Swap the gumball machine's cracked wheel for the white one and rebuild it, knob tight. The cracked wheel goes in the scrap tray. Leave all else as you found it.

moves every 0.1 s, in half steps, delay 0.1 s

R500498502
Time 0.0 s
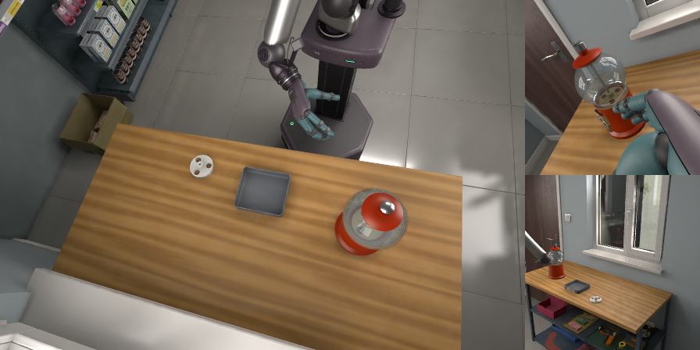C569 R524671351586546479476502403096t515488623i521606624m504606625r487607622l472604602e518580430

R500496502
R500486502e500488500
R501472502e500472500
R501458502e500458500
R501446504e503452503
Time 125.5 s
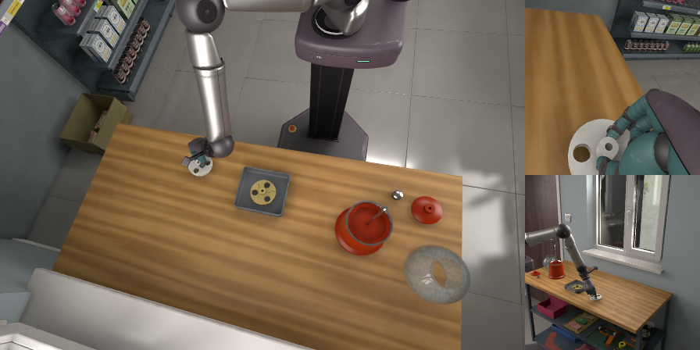C569 R411723345473594478436500577010t515529624i515563625m507545563r490542557l478541551e454601377

R569410470500482500500t501507499i501492498r500501500e532420506
R590420462500474500500t501509498i501491497
R599430458500474500500t502511497i501490497m500500499r500500499
R602436455500474500500t502511497i502489497
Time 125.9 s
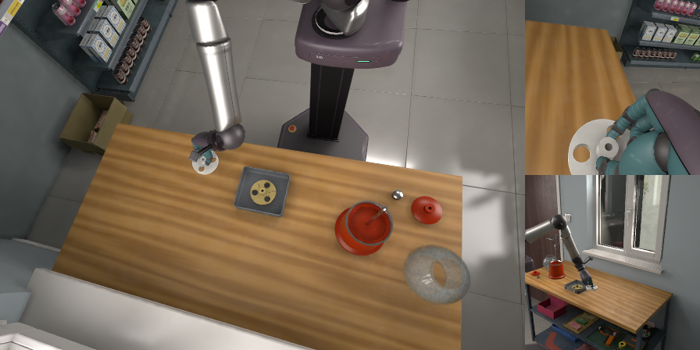C569 R423707339476594475428500569010t515529624i515563625m507545564r490543557l478542551e460586379

R602436455500474500500t502512497i502488497
R602436455500474500500
R603436457500474500500e545448495
R604436455500474500500
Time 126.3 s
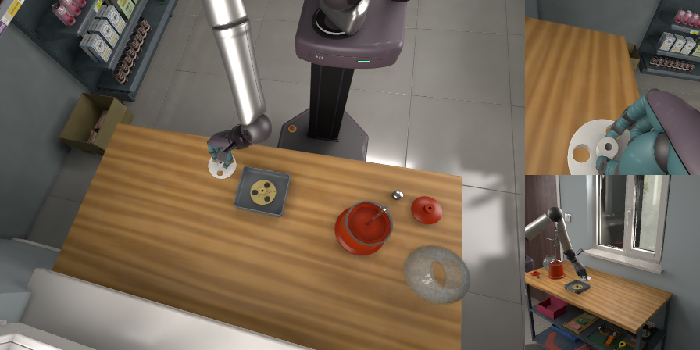C569 R442696330480594472417500556009t515529624i516563626m507545563r490543556l478542551e468574376

R602436455500474500500
R602436455500474500500
R601436457500474498500
R601436457500474498500
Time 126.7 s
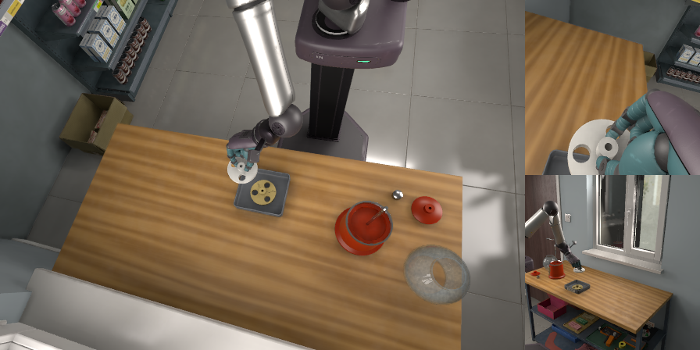C569 R461684322485594469409499542009t515529624i516563626m507545563r490543556l478542551e477565375

R602436455500474500500e545464503
R602436455498474500500e542468504
R600436455498474500500e540470504
R600436455500474500500
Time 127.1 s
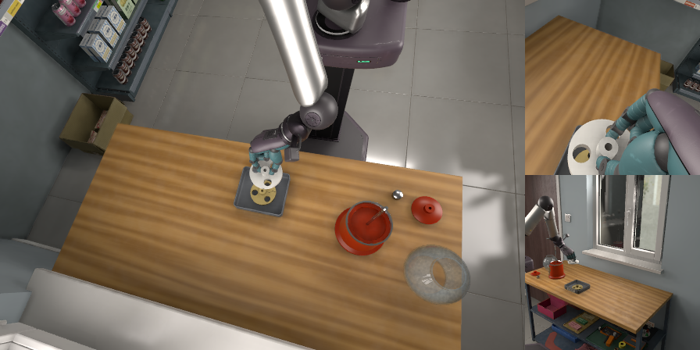C569 R480672313491594467404500526009t515529624i516563626m507545563r490543556l478542551e486558375

R602436455500474500500
R602436455500474500500t503512497
R601436457500472498500
R599438456500472498500
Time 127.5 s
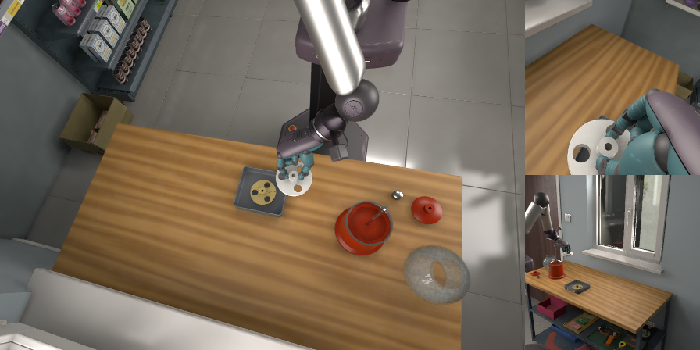C569 R499661305496594466401499510009t515529624i516563626m507545563r490543556l478542551e494553375

R602440455500474500500e527492492
R604446454500474500500e523500481
R607452452498474500500e523506473
R609464451498474500500
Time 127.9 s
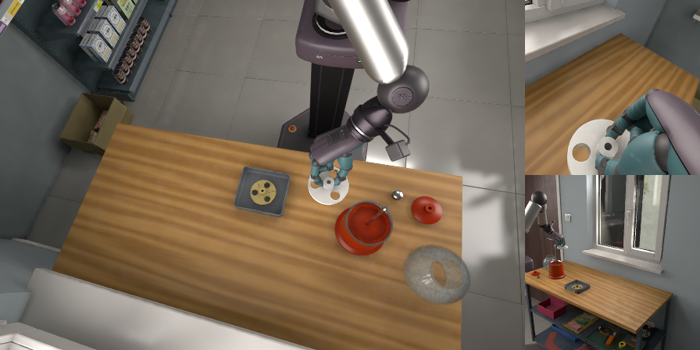C569 R519650296502594466400499493009t516529624i516563626m507545563r490543556l478542551e500551374

R611472451498474500500
R608482453500474500500
R599492456500476500500
R569514470500482500500
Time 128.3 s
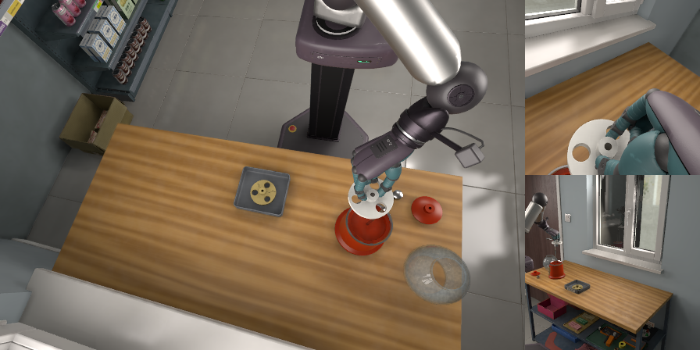C569 R539646286507594467403499477009t516529624i516563626m507545563r490543556l478542551e505554366

R539532485
R512528495
R502514500
Rt502510498i501490497r500501499l500500499
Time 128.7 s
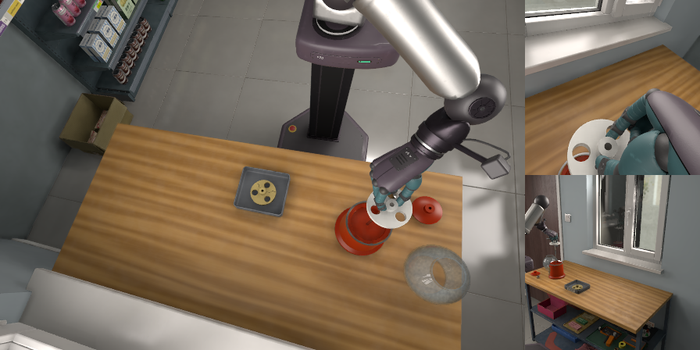C569 R547650283509594467404499471009t516529624i516563626m507545563r490543556l478542551e509558359

Rt501505499i500494498
Rt501504499i500495499m500500501r500500501l501500501
Rm500500502r500499502l501499502
hold
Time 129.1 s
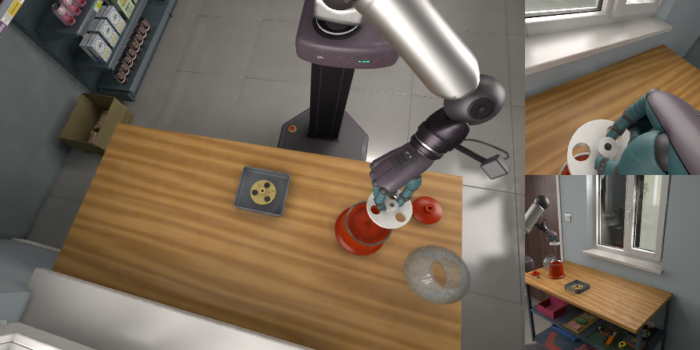C569 R547650283509594467404499471010t516529624i515563626m507545563r490543557l478542551e509558359

R497498505i501495498m500499502r500499501
R495498505
hold
hold
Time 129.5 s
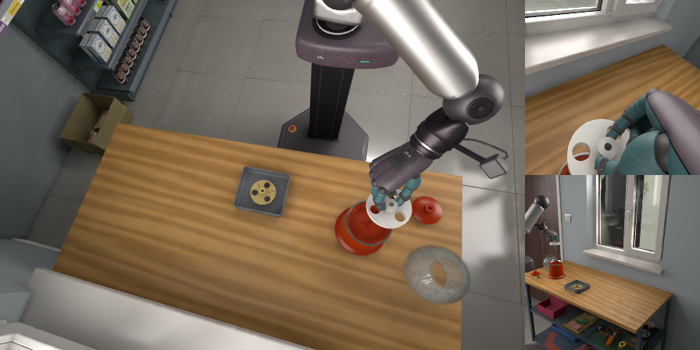C569 R546650283509594467404499471010t516529624i515563625m507544565r490542558l478541552e509558359

hold
R497498503
R497502503
R497506505
R497510505
R497512503
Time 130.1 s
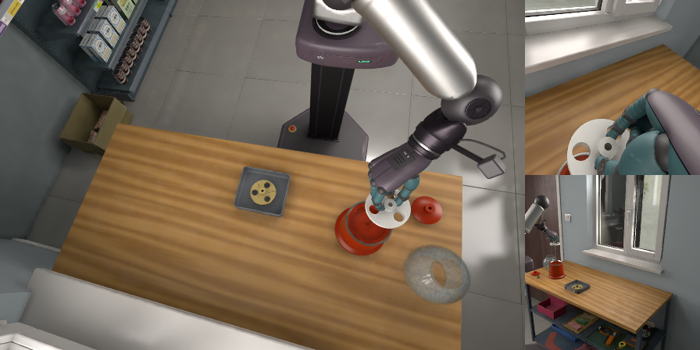C569 R546651283509594467404499471010t516529624i515563625m507544566r490542558l478541552e508558359

R500512502
R500512502
hold
R497502503
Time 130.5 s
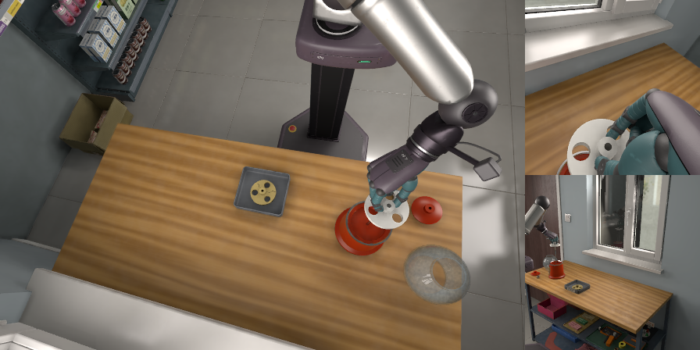C569 R546654283509594467404500471010t516529624i515563625m507544566r490542558l478541552e509559357

hold
hold
hold
R500512502
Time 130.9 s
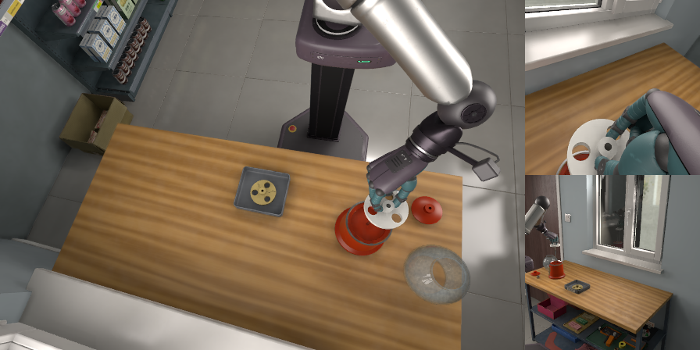C569 R546654283509594467404499471010t516529624i515563625m507544566r490542558l478541552e509560357

R500528502
R500542502
R499552504
R499570504
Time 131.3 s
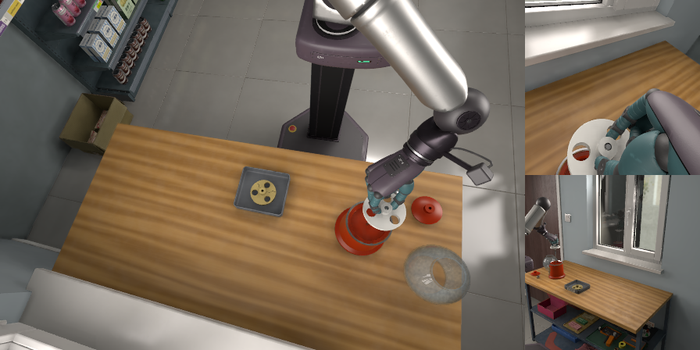C569 R546660283509594467404499471010t516528624i515563625m507544566r490542558l478541552e509562355

R499588504e502552451
R500602502
R500606502
R499604504t500506499l500500501
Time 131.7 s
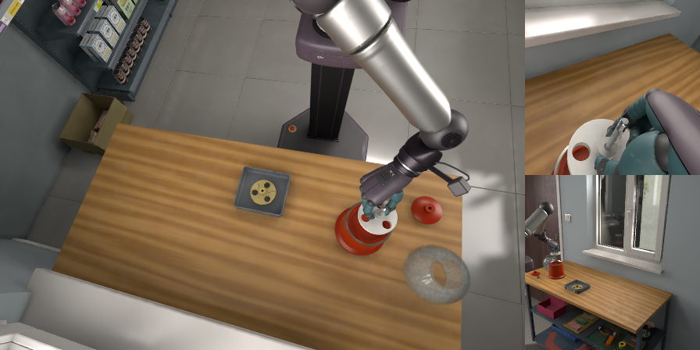C569 R546676283509594467404499471010t516529624i515563625m507544566r490542558l478541552e510570346

R499600504t500505499
R499584504t500506499i501494499
R500564502t501507498i501493498l501500500
R497542503t501508498i501491498m500501499r500501499l501501499
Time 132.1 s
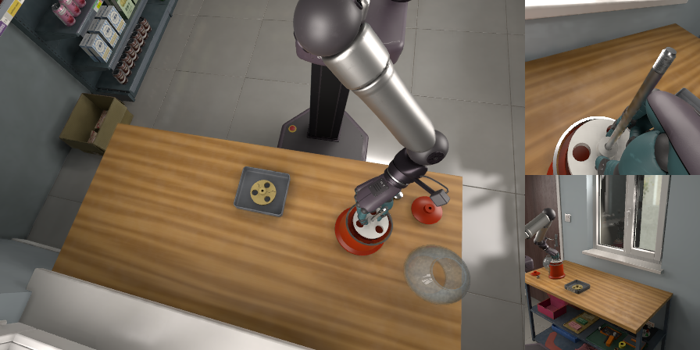C569 R546694283509594467404499471010t516529624i516563625m507544566r490542558l478541553e513582338

R499528504t500505499i500495499
R499522504
R500518502m499500501r500500501l500499500
R498512501t501505499l500499501
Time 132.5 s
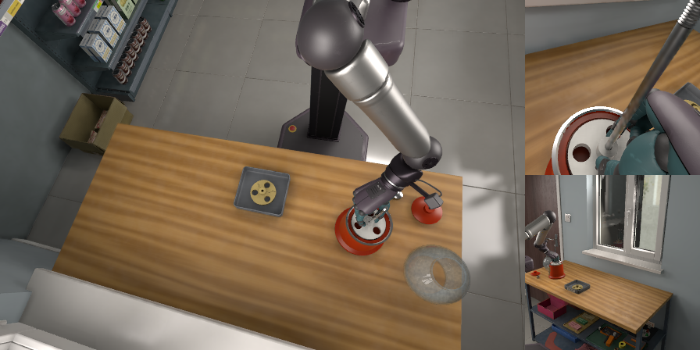C569 R547700283509594467404499471010t515529624i515563626m507545565r490543557l479542552e514587335

hold
hold
Rt501503499i501496499
Rt500501500i500499500
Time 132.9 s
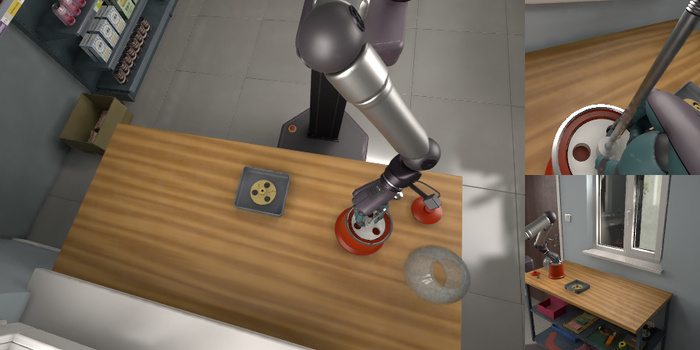C569 R546701283509594467404499471010t516529624i515563626m506545565r490542558l478541553e514588334

R500500502t500499500i500501500
Rt499497500i499503500
Rt499495500i499505500
Rt499490500i500509500m500499503r500500502l500499502
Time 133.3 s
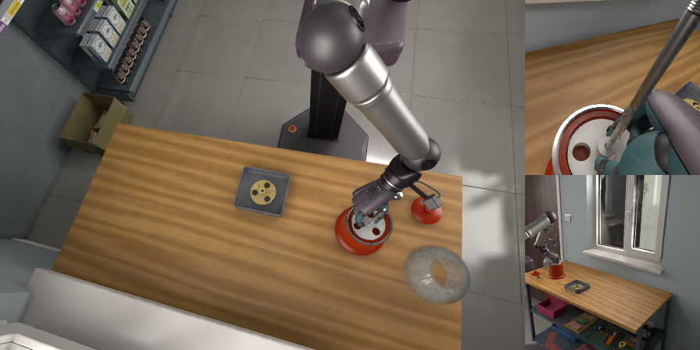C569 R546701283509594467404499471012t516528624i515566626m506545566r490542558l478541553e514588334

Rt499489500i500507500m500499504l501498503
Rt498490500i500503500m500500503r500497504l501498503
Rm500500505r500498504l501499503
Rm500500502r500498503l500500502
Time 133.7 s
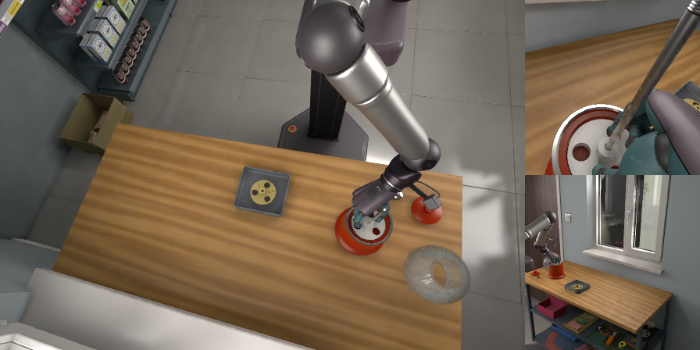C569 R546701283509594467404500471025t516518624i515573626m506544569r490540562l479539556e514588334

Rm500500502r500500502
Rm500500502r500500502l500500501
R499494504t498499501l500500501
R499474506m500500502l500500501e487486509
R496452509t499501501
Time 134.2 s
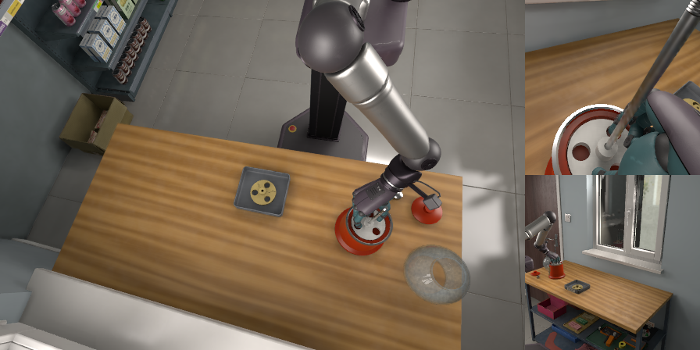C569 R547701283510594467404500471027t514516625i515573626m506543573r490540565l479539559e514588334

R488438532t501504500
R486436558t501498500i500506500
R511446571499494498500t501485499i500518499
R548460565499486498500t501476500i500525500
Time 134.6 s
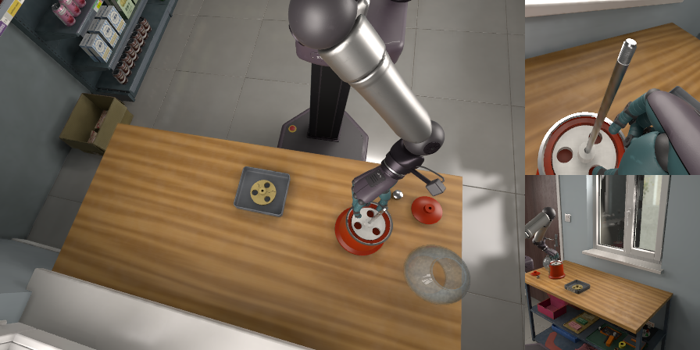C569 R545690290510594467404500471029t514516625i515577626m506543574r490540566l478539559e511580339

R588476544500482500500
R611488525500478500500t500490499
R625496512500476500500
R626498506499476498500e566526475
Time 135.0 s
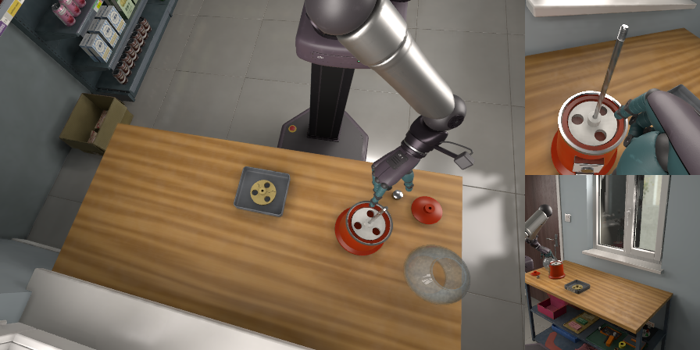C569 R562686297514594468409500460063t515494625i515600626m506543574r490540566l478539559e517575341

R626496498499474498500e563530476
R618496482499474498500
R593496447499472498500
R563498411499470498500
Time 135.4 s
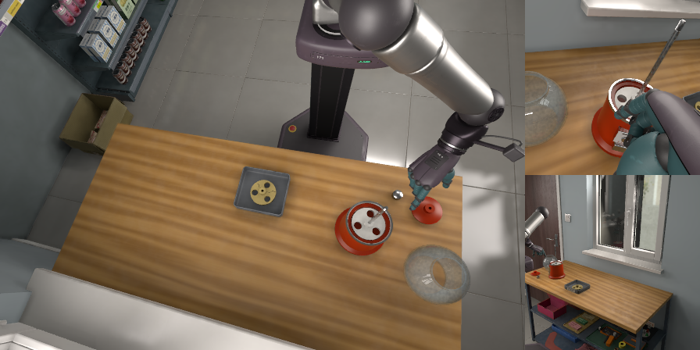C569 R585686295520593470416500445063t515493624i515600626m506543574r490540566l478539559e529580337

R531496384497472497500
R508496374496474499500
R497496370496474499500
R495498371498476500500
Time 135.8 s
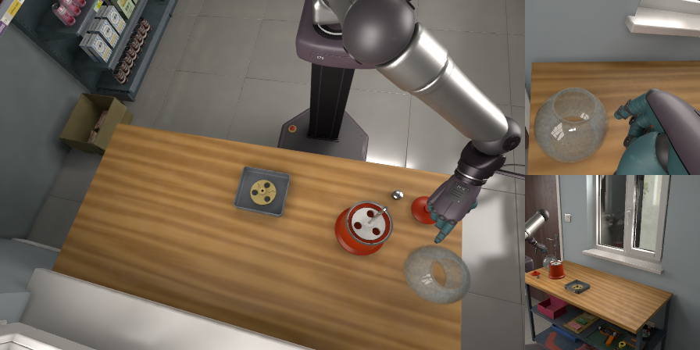C569 R591686275525593473427500432063t515493624i515600626m506543574r490540566l478539559e531585334

R493508377499476498500
R493522393497480497500
R493538428497486497500e497558479
R495546464e504550483
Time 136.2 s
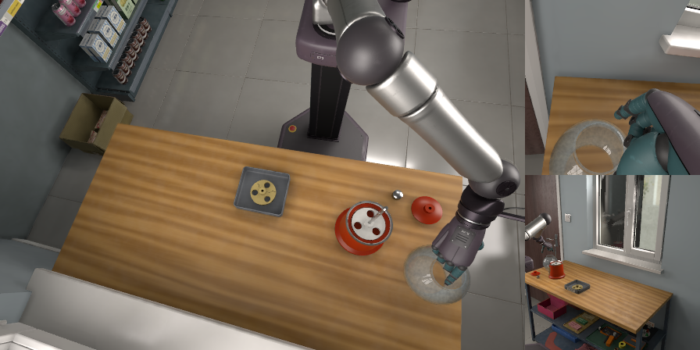C569 R592688253530593477438501422063t515493624i515600626m506543574r490540566l478539559e529593331

R495534488e503534488
hold
hold
hold
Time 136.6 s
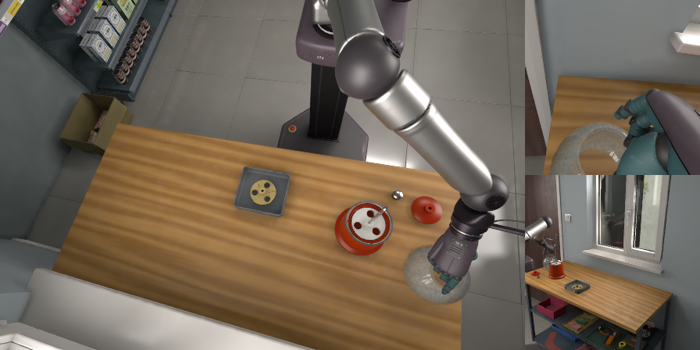C569 R591694250531592477439500421063t515493624i515600626m506543574r490540566l478539559e529599329

hold
R493514502
R489528501
R489538501
R494536501
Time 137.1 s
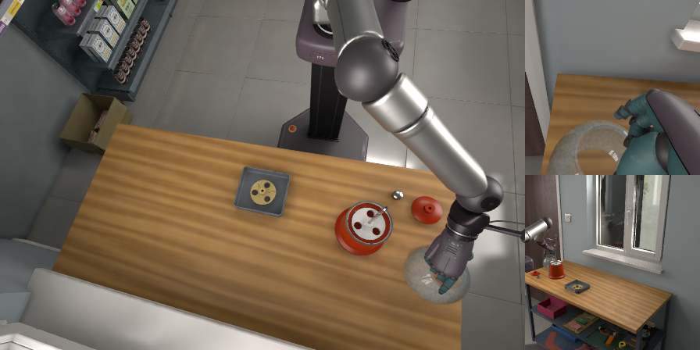C569 R590697250531592477439500421063t515493624i515600626m506543574r490540566l478539559e529600328

R498522501
hold
R499500504
Rt500506500i500497500
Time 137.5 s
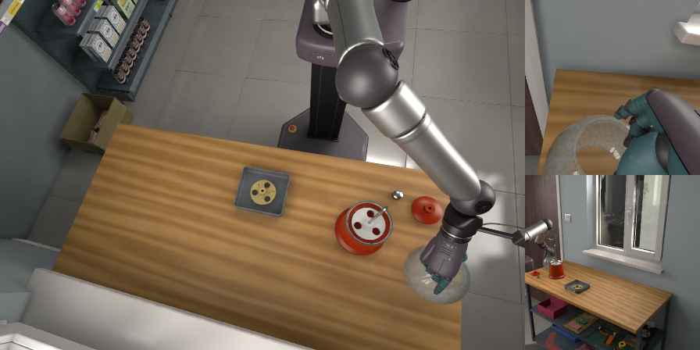C569 R590701250531592477439500421063t515493624i515600626m506543574r490540566l478539559e530603327

Rt500512500i500491500
Rt500512500i500490500
Rt500509500i500491500
Rt500505501i500497501
Rt501516500i501485501m500500497r500501498l501501498
Rt502528499i502474500r500500497
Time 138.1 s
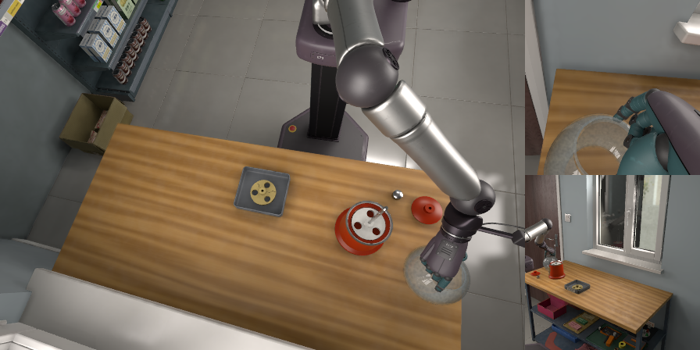C569 R590701250531592477439500421051t515502624i515593626m506543574r490540566l478539559e530603327

Rt502530498i502471499m500500497r500500497l501501497
Rt502530497i502470498m500500497r500500497
Rm500500497r500500497l500500498
Rt501530497m500500497r500500497l500500498
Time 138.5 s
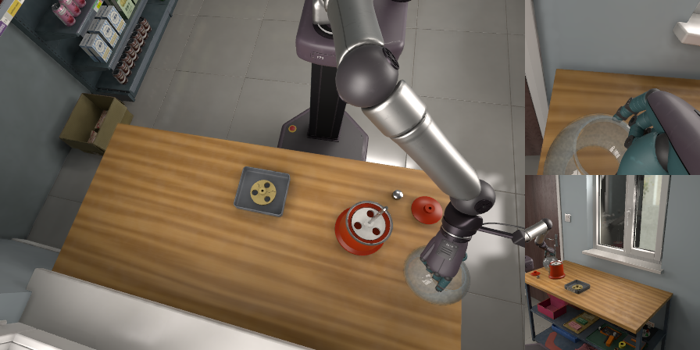C569 R590701250531592477439500421049t515504625i515591626m506544570r490540562l479540556e530603327

Rm500500497r500500497l500500498
hold
Rm500500497r500501498l500501498
R498496501
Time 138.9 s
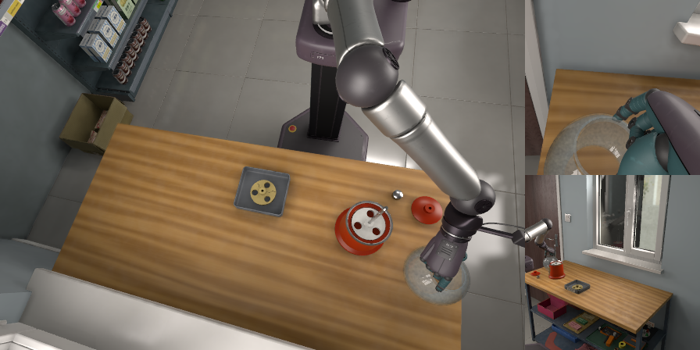C569 R590701250531592477439500421048t515504625i516591626m506544566r491540559l479540553e530603327

R498484501
R497466503t502529497m500501498r499501498l500501499
R497440505
R492418508
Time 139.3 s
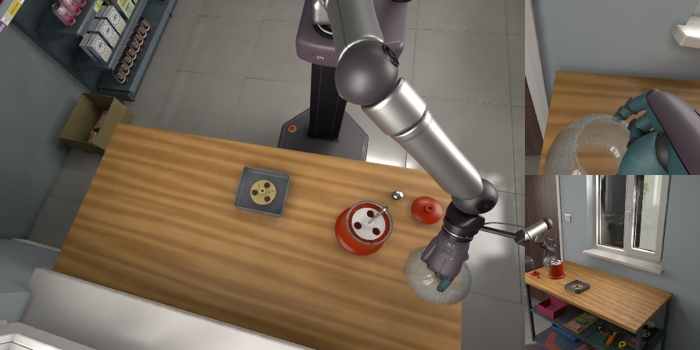C569 R590698250531592477439500421049t515504625i516591626m506544563r490542557l478541552e529602328

R489400510500506500500r500502499
R487390511500510500500
R486384515500514500500
R479382518500516500500e485438529
